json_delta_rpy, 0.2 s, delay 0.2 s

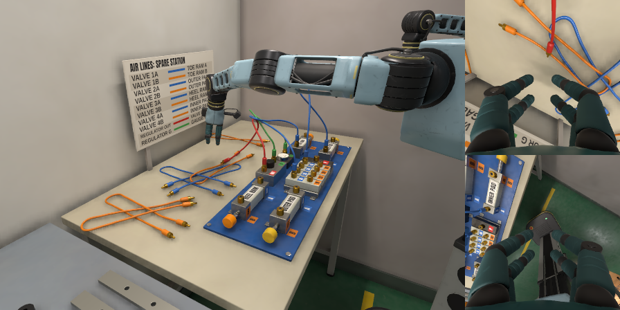R 312 -180 286, 0 0 -100, -54 -84 0, 26, tips 18 -21 131, 19 22 130, -19 21 131, -19 -21 131. L 668 369 116, 26 -1 -97, -81 54 -22, 26, tips 19 21 131, 19 -21 131, -19 -21 131, -19 21 131. Base. Camera -269 792 495, 81 -43 -40, -48 -88 -2

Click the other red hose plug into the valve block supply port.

{"left": {"position": {"x": -3.1, "y": -3.1, "z": -5.7}}}
